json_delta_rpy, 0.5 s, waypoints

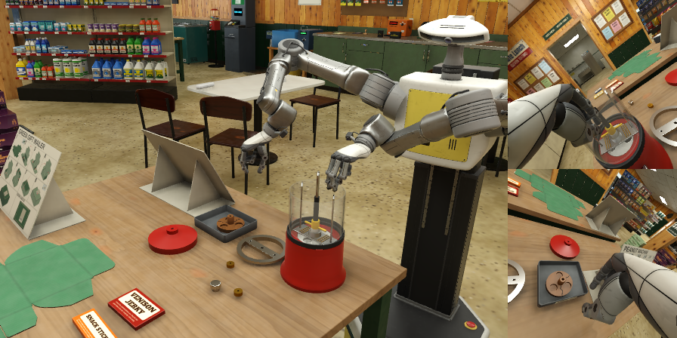R 440 -528 203, 0 0 -100, 64 -77 0, 17, tips 15 27 134, 16 74 135, 7 47 80, -11 43 71. L 511 -156 268, 40 -5 -91, -91 12 -40, 0, tips 17 -43 133, 26 -57 135, 7 -57 135, -11 -47 60. Base. Camera 1569 411 794, -72 -59 -37, -64 77 0

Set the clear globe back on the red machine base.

{"right": {"position": {"x": 0.0, "y": 0.2, "z": 0.2}, "thumb": {"thumb_x": -0.3, "thumb_y": -0.5, "thumb_z": 0.0}, "index": {"index_x": -0.1, "index_y": -0.2, "index_z": -0.1}, "middle": {"middle_x": -0.1, "middle_y": 0.1, "middle_z": 0.0}, "ring": {"ring_x": 0.0, "ring_y": 0.2, "ring_z": -0.2}}, "left": {"position": {"x": -0.3, "y": -0.6, "z": -10.5}, "rotation": {"roll": 0.0, "pitch": -0.6, "yaw": 0.0}, "thumb": {"thumb_x": -3.0, "thumb_y": -38.0, "thumb_z": -21.0}, "index": {"index_x": -5.9, "index_y": 21.4, "index_z": -11.4}, "middle": {"middle_x": -2.0, "middle_y": 22.9, "middle_z": -15.7}, "ring": {"ring_x": 0.0, "ring_y": 0.7, "ring_z": 0.3}}}
